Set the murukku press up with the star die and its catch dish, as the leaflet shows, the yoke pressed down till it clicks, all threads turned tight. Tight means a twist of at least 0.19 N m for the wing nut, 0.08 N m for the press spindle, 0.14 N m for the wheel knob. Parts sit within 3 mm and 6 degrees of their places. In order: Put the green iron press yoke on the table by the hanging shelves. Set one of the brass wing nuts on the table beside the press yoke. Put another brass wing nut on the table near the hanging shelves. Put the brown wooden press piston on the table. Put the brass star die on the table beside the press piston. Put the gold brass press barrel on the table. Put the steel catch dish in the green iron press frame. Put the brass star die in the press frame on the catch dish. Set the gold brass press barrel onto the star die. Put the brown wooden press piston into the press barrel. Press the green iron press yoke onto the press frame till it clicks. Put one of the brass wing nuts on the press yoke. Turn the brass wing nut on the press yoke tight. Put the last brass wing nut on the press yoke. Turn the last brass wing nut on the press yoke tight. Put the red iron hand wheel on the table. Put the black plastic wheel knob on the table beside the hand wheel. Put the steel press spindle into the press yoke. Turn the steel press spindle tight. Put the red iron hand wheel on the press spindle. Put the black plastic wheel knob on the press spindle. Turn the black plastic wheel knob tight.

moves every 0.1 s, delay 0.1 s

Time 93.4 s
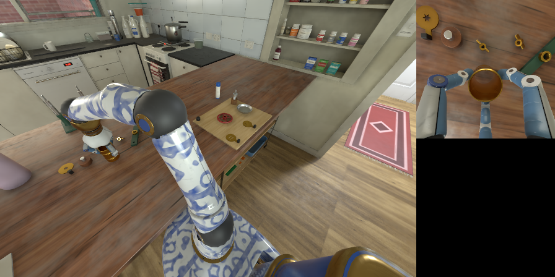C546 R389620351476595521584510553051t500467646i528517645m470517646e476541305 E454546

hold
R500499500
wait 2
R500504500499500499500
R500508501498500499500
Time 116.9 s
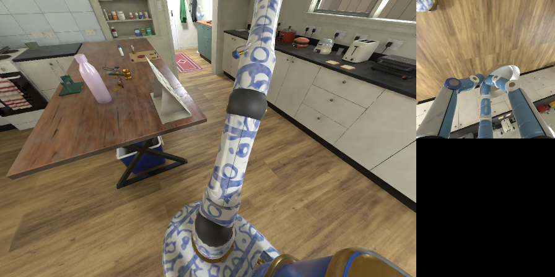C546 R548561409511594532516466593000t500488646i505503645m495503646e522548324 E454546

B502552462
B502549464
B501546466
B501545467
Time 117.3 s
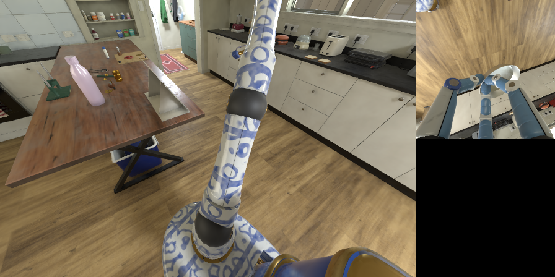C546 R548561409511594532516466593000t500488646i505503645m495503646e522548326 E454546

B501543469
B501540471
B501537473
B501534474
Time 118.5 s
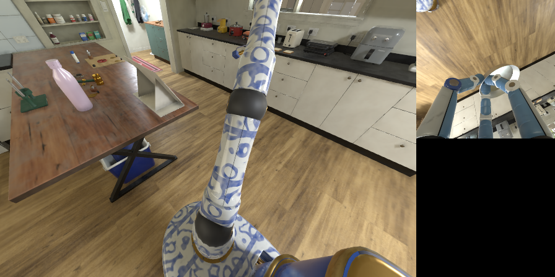C546 R548561409511594532516466593000t500488646i505503645m495503646e522548324 E454546

B500507494
B500504497
hold
B500502498
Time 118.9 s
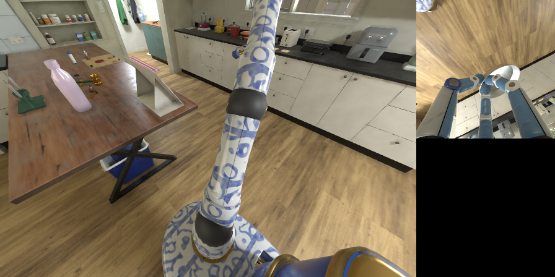C546 R548561409511594532516466593000t500488646i505503645m495503646e521548324 E454546

B500505496
B500508494
B500511492
B500514490
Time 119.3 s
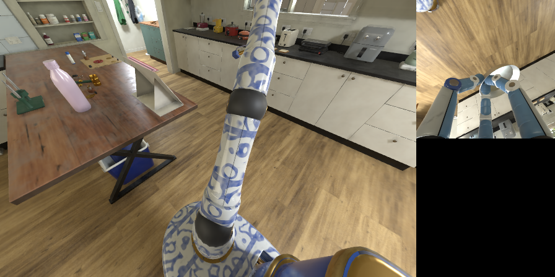C546 R548561409511594532516466593000t500488646i505503645m495503646e522548325 E454546

B500517487
B501520485
B501523482
B500526480
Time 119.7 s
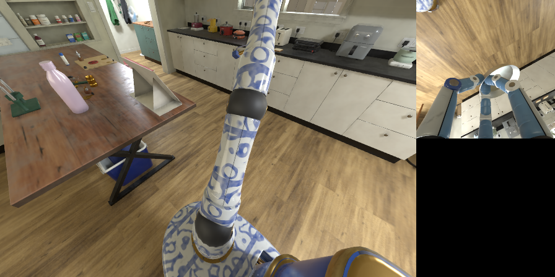C546 R548561409511594532517466593000t500488646i505503645m495503646e522548325 E454546

B500529478
B501532476
B501535474
B501538472
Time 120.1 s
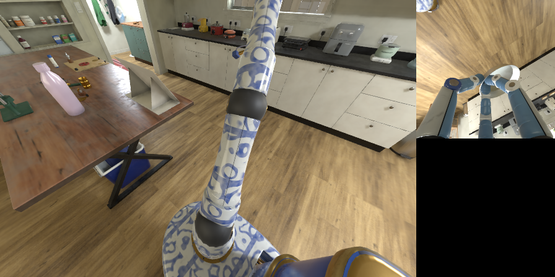C546 R548561409511594532516466593000t500488646i505503645m495503646e522548326 E454546

B501540470
B501543468
B501544466
B502548464
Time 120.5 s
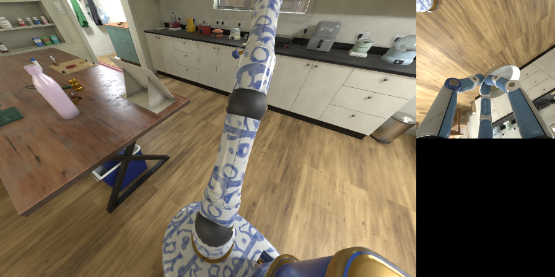C546 R548561409511594532517466593000t500488646i505503645m495503646e522548326 E454546

B502549463
B502552461
B502553460
B502555458
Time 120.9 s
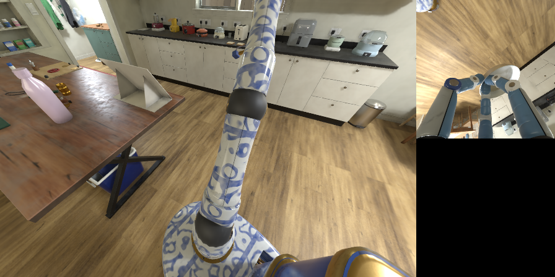C546 R548561409511594532517466593000t500488646i505503645m495503646e522548326 E454546

B502557457
B502559455
B503561454
B503562453
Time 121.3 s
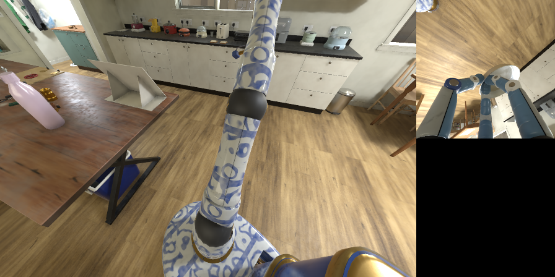C546 R548561409511594532517466593000t500488646i505503645m495503646e523548327 E454546

B503562453
B503564452
B503565451
B503566450
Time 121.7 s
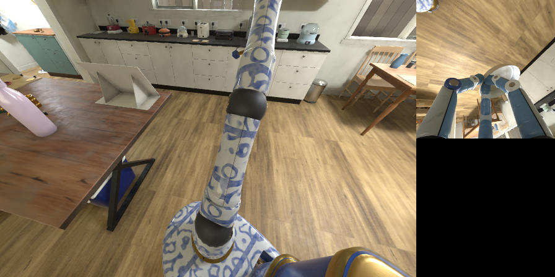C546 R548561409511594532517466593000t500488646i505503645m495503646e521548324 E454546

B503566450
B503566450
B503567450
B503567449
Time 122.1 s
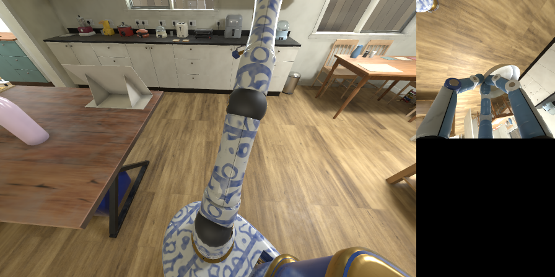C546 R548561409511594532517466593000t500488646i505503645m495503646e521548324 E454546

B503567449
B503567449
B503567449
B503566450
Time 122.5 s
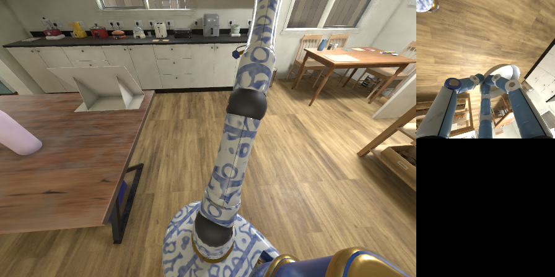C546 R548561409511594532516466593000t500488646i505503645m495503646e523548327 E454546

B503567449
B503566450
B503565451
B503565451
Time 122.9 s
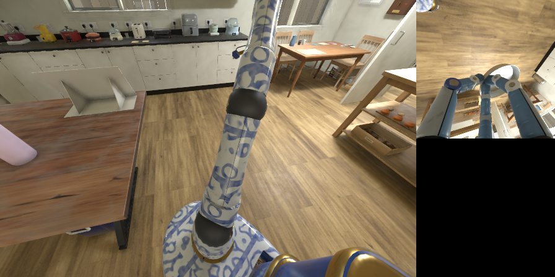C546 R548561409511594532517466593000t500488646i505503645m495503646e521548324 E454546

B502563453
B502561454
B503560454
B503559455
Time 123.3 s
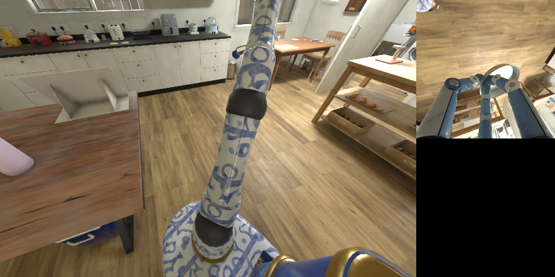C546 R548561409511594532517466593000t500488646i505503645m495503646e521548324 E454546

B502558456
B502556458
B502554459
B502552461
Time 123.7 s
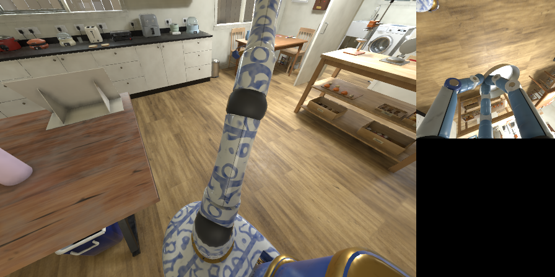C546 R548561409511594532517466593000t500488646i505503645m495503646e523548327 E454546

B502550462
B501548464
B501546465
B501543468
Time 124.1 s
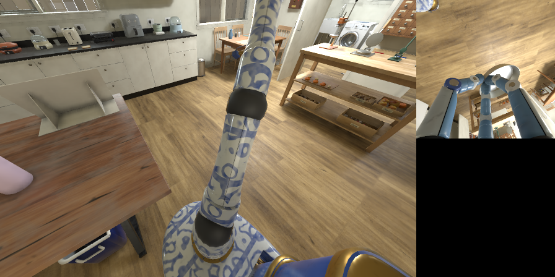C546 R548561409511594532516466593000t500488646i505503645m495503646e523548326 E454546

B502541469
B501537472
B501535473
B500533475
